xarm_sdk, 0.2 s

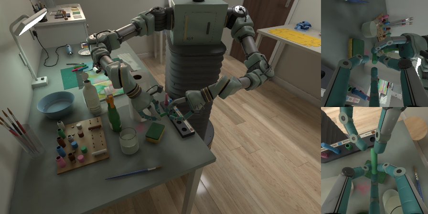R 527 -246 117, 0 53 -85, 87 -42 -27, 11, tips 0 -14 146, 12 7 146, -11 6 146. L 527 -190 143, 1 -87 -49, 35 -45 82, 28, tips 0 22 147, 19 -11 147, -19 -11 147. Base. Camera 1094 -262 648, -76 4 -64, 6 100 0
right.set_servo_cartesian([527.4, -246.4, 116.8, -162.6, -27.3, 55.7])
right.set_gripper_position(65)
right.move_thumb(0.0, -14.1, 146.2)
right.move_index(12.4, 6.6, 145.9)
right.move_middle(-10.6, 6.3, 145.8)
left.set_servo_cartesian([527.2, -189.7, 143.4, 120.7, 17.7, 10.9])
left.set_gripper_position(167)
left.move_thumb(0.0, 21.6, 146.6)
left.move_index(19.4, -11.1, 146.7)
left.move_middle(-18.9, -11.2, 146.7)
base.move(0.0, 0.0, 0.0)

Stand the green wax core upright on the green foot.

right.set_servo_cartesian([526.7, -246.2, 117.3, -162.5, -27.2, 55.6])
right.set_gripper_position(2)
right.move_thumb(0.0, -2.2, 140.1)
right.move_index(-1.7, -5.0, 136.0)
right.move_middle(2.0, -1.6, 138.2)
left.set_servo_cartesian([527.5, -199.2, 137.8, 120.1, 17.6, 10.8])
left.set_gripper_position(168)
left.move_thumb(0.0, 22.4, 146.9)
left.move_index(19.5, -11.1, 146.7)
left.move_middle(-19.7, -11.1, 147.1)
base.move(0.1, 0.0, 0.0)
